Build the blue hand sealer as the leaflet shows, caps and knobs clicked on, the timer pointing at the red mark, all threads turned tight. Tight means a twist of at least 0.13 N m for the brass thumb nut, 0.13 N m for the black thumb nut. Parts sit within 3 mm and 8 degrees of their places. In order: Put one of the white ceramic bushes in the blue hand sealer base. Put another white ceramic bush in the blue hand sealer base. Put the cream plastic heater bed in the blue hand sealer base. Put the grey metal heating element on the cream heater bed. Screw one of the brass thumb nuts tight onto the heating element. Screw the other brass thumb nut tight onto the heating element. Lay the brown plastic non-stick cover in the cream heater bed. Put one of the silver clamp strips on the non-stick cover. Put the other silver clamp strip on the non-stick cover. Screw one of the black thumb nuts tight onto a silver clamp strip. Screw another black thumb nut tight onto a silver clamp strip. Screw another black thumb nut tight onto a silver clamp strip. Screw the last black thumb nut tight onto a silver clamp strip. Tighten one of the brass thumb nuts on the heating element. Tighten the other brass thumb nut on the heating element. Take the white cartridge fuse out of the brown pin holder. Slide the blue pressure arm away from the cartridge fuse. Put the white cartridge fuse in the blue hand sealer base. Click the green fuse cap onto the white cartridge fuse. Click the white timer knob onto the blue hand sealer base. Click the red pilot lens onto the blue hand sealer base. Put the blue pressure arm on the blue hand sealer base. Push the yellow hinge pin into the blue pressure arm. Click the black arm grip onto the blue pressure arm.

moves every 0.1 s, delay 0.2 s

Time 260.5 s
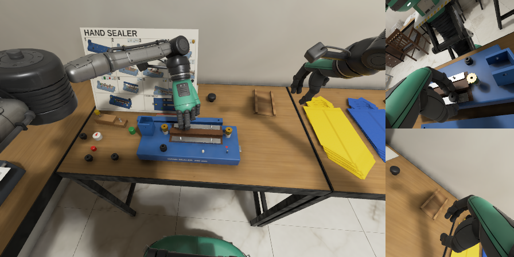C552 R580583345500600500506500600031t515524624i523569625m506570625r490540566l479539560e625525250 L491607342501600501476499597026t514474624i524433625m506433625r490460566l479461560e438543304 E504543

L501500500500496500500
L501500500500479500500
L500500499500460500500e461499492
L499500498500450500500
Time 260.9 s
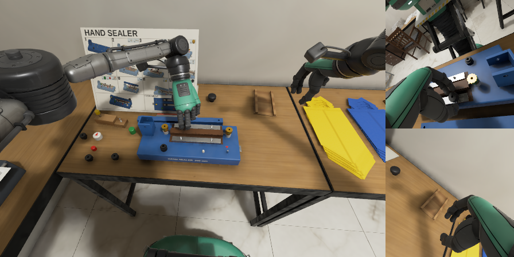C552 R580583345500600500506500600031t515524624i523569625m506570625r490540566l479539560e625525250 L491607343500600501465499594026t514474624i524433625m506433625r490460566l479461560e435543304 E504543

L499500498500447499500e448497484
L500500498500447499500
L500500499500447499500e454491479
L500500500500448499500
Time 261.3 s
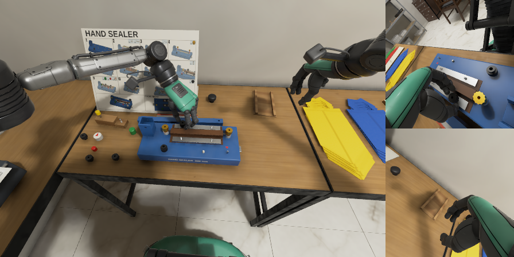C552 R580583346500600500506500600031t515524624i523569625m506570625r490540566l479539560e625525250 L491608343499600502411498546026t514474624i524433625m506433625r490460566l479461560e415542298 E504543

L500500500500450499500e471481483
L500499499500456499500e482474489
L500499499500462499500
L500500499500466500500
